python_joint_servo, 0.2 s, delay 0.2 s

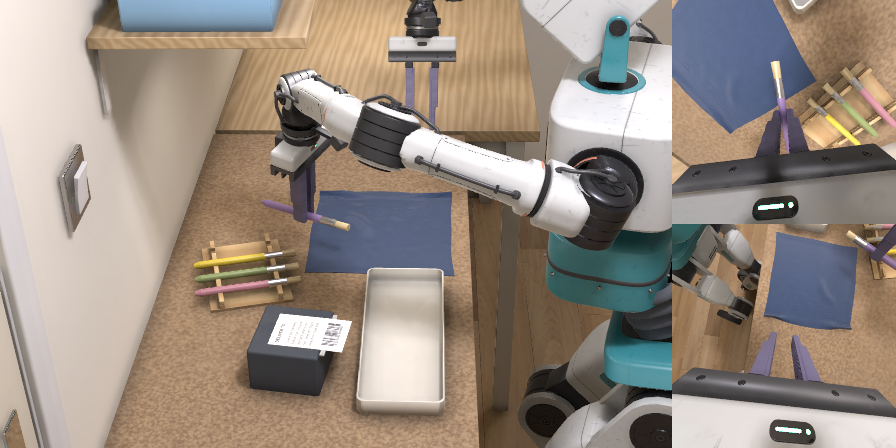R joints 116 59 -114 94 -52 81 -76, 445 -248 121, -12 41 -91, 96 27 0, 28. L joints 110 12 -117 67 119 -70 37, 574 52 78, 8 -12 -99, 18 98 -10, 12. Torso joints 266. Base. Camera -98 1606 1133, 31 -78 -54, -94 -34 -4
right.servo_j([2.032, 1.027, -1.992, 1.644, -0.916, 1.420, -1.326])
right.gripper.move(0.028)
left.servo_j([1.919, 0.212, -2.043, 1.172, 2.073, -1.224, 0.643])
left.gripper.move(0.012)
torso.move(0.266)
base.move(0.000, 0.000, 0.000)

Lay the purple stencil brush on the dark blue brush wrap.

left.servo_j([1.955, 0.194, -1.971, 1.429, 2.021, -1.229, 0.341])
left.gripper.move(0.003)
